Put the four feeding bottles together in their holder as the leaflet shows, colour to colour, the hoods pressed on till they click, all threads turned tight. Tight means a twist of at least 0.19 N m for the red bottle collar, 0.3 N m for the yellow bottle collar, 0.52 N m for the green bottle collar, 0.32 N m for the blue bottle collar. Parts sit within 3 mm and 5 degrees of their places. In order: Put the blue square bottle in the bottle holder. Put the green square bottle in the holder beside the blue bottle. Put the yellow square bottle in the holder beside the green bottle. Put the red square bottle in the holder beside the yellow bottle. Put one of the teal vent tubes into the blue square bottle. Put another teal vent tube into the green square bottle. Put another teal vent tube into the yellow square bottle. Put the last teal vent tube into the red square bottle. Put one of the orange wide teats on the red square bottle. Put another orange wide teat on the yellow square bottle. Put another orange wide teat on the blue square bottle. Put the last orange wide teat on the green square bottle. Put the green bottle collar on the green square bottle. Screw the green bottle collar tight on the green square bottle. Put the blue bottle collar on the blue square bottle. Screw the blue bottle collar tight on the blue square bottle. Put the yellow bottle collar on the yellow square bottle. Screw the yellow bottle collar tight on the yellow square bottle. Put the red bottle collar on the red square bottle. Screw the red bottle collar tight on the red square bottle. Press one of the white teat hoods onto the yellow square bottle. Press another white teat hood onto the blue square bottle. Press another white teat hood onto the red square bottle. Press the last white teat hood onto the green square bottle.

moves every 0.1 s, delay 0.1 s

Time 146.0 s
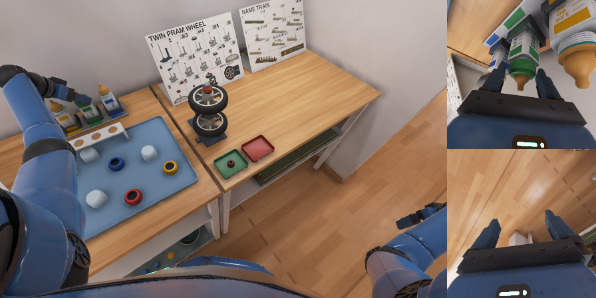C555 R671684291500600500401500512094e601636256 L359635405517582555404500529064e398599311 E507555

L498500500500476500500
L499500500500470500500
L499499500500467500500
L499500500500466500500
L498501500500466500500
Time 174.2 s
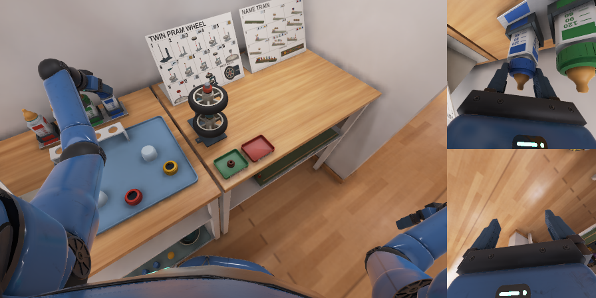C555 R671684291500600500401500512094e601636256 L377635418510579560401501516053e410605315 E507555

L501500499500519500500
L500499499500510500500
hold
hold
L500500500
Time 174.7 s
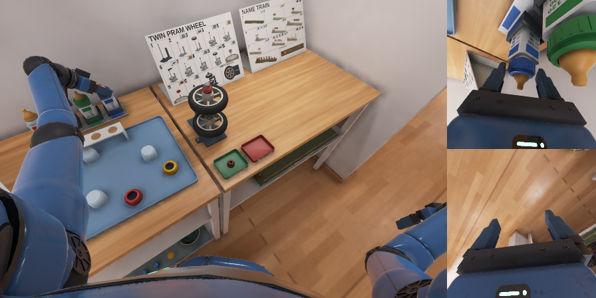C555 R671684291500600500401500512094e601636255 L377635418528579554411500546064e404592319 E507555

hold
hold
hold
L500500500499489500500
L499500501499476500500
L499500501500468501500
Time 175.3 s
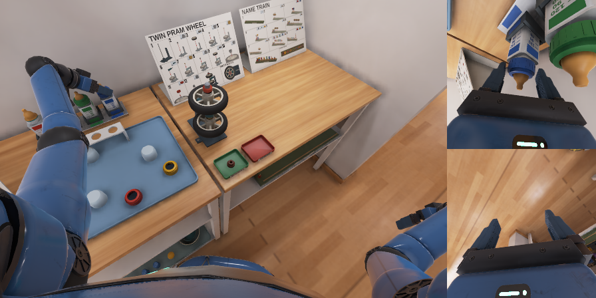C555 R671684291500600500401500512094e601636256 L377635418524580555408501540064e405596318 E507555

L499499500500464501500
L499500500500463500500
L498500500501462500500
L498500499501462500500
L498500499500462500500
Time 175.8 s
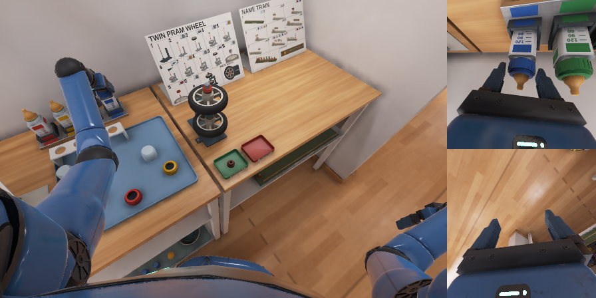C555 R671684291500600500401500512094e601636256 L376635418480579557406500467064e418612315 E507555

L499500499500462500500
L499500499500462500500
L499499499499462500500
L499499499499463500482
L500499499500471501500
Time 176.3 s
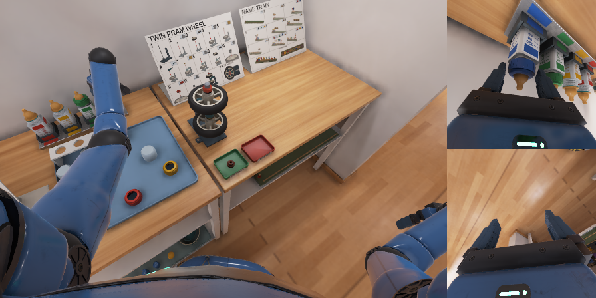C555 R671684291500600500401500512094e601636256 L376635417450580533445500416064e427605323 E507555

L500499498500481500500
L500499498500491500500
L500499499
hold
hold
L500499500500500500492
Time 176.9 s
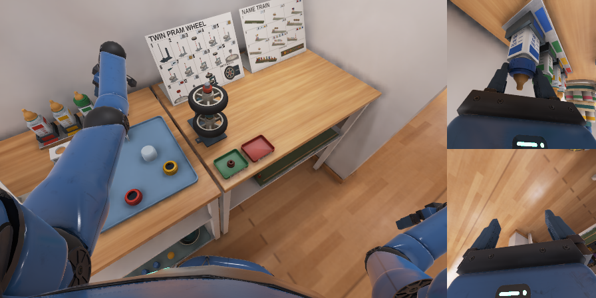C555 R671684291500600500401500512094e601636255 L376635417441579516474500403053e429591330 E507555

hold
hold
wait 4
L500499501500511499500
L500499501500522499500
L500500500501530500500
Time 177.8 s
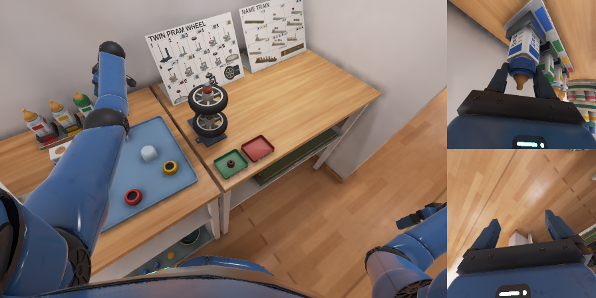C555 R671684291500600500401500512094e601636255 L375635417443580519468500405053e429594328 E507555

L501500501500535500500
L501500501500537500500
L502500501500538500500
L502500501500538500500
L502500500500538500500
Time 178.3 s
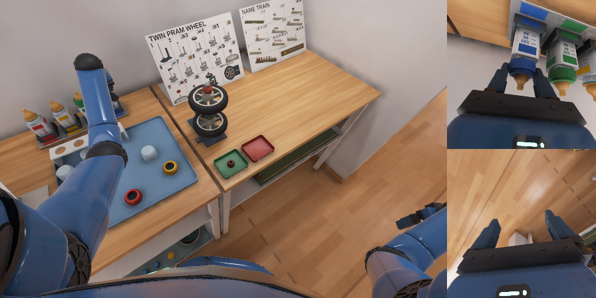C555 R671684291500600500401500512094e601636255 L376635418467579551417501445053e423612317 E507555

L502500500500538500500
L502500500499538501500
L502499500499538501500
L502499499500537500511
L501499499500530500500
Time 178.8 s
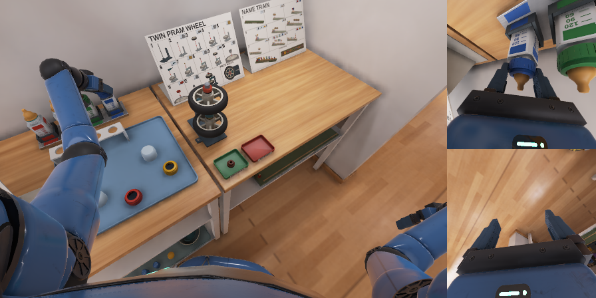C555 R671684291500600500401500512094e601636256 L377635418504580561400500507053e411606315 E507555

L501499499500520500500
L500499499500511501500
hold
hold
hold
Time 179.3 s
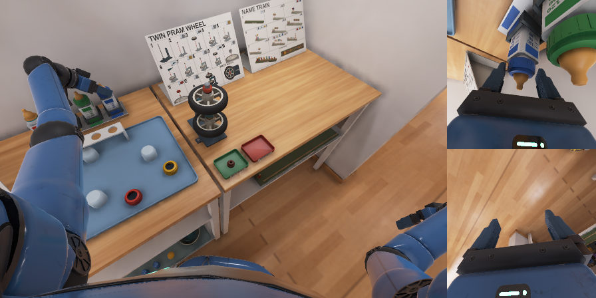C555 R671684291500600500401500512094e601636255 L377635418528579554411500546064e404592319 E507555

hold
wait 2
L500500500500488500500
L499500500500476500500
L499500500500468500500
L498499501500463500500
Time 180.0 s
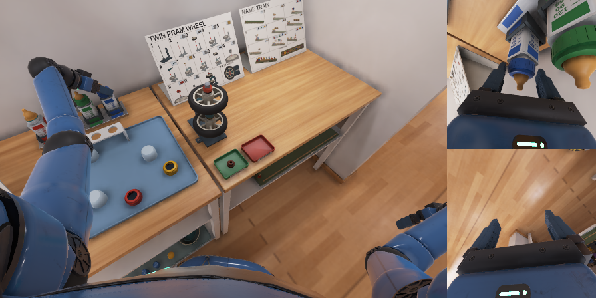C555 R671684291500600500401500512094e601636255 L377635418521580557406500535064e408601316 E507555

L499500500500461500500
L499500500500461500500
L498500500500461500500
L498499500500463500481
L499499499500471500500
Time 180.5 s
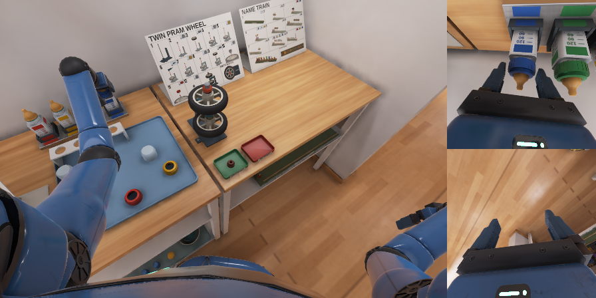C555 R671684291500600500401500512094e601636256 L376635418475580555409500458064e420612316 E507555

L500499499500480501500
L500500499500490501500
hold
hold
hold
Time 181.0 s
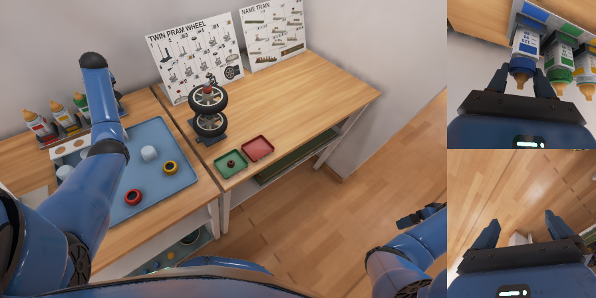C555 R671684291500600500401500512094e601636255 L376635418458579544427500432053e425610319 E507555

L499500500500500500500
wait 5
L500501500
hold
hold
L500501500500512500500
L500501501500523500500
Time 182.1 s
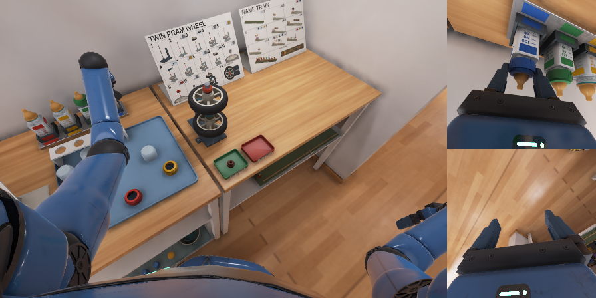C555 R671684291500600500401500512094e601636256 L376635418459579545427500432053e425610319 E507555

L500501500500525500500
L500501500500524500500
L500501500500523500500
L500501500500523500500
L501501500499527501500
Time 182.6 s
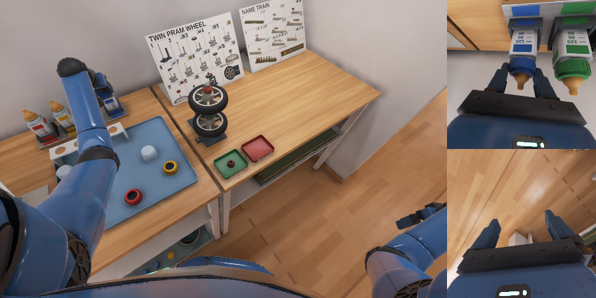C555 R671684291500600500401500512094e601636256 L376635418484579559404501473053e419612315 E507555

L501501500499530501500
L500501500500527500500
L500501500500523500500
L501501500500519500500
L500501499500515500500
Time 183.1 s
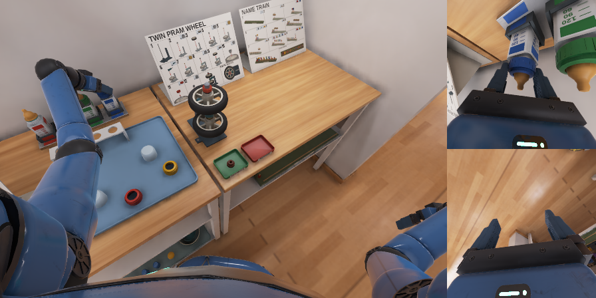C555 R671684291500600500401500512094e601636256 L377635418512579560402501518054e410605315 E507555

L500501499
L500501500500504501500
hold
L500501500499502500500
hold
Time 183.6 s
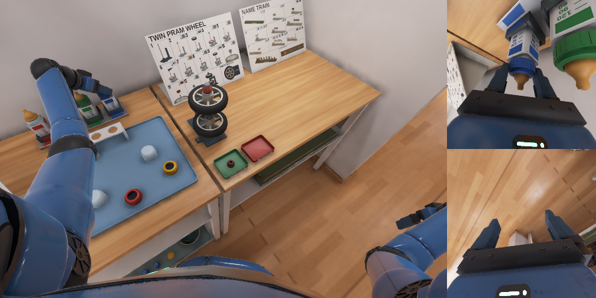C555 R671684291500600500401500512094e601636256 L377635418517579559404500528053e408602316 E507555

hold
L500501500500505500500
L500501500500509500500
L500501501500507500500
hold
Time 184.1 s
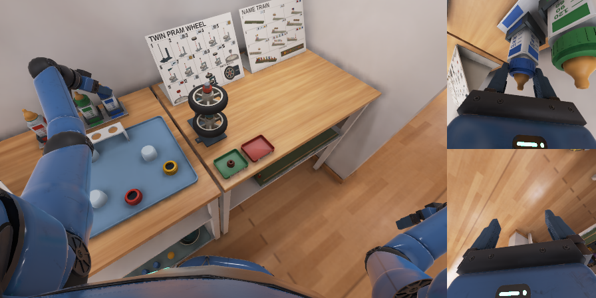C555 R671684291500600500401500512094e601636256 L377635418521580557406500533053e406599317 E507555

hold
L500501501500503500514
hold
hold
hold
L500499500
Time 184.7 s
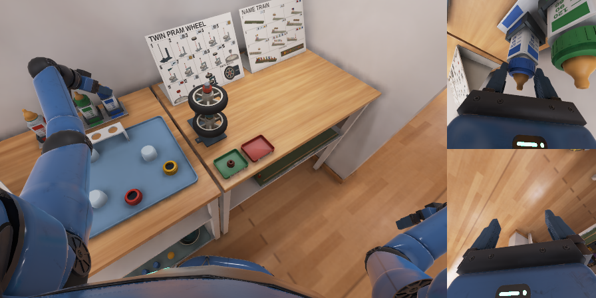C555 R671684291500600500401500512094e601636256 L377635418521580557406500534063e406598317 E507555

hold
R500500499
hold
hold
hold
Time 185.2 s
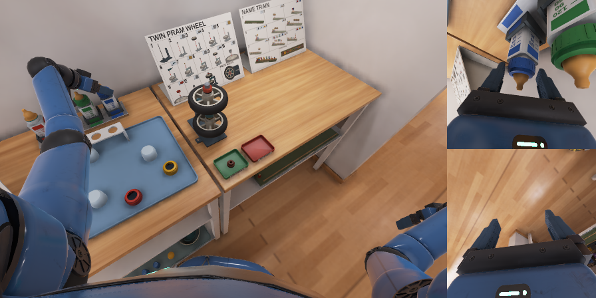C555 R671684291500600500401500512094e601636256 L377635418522580556407500536066e406598317 E507555

L499495492
L499491482
L503490473
L510490466
L519493461
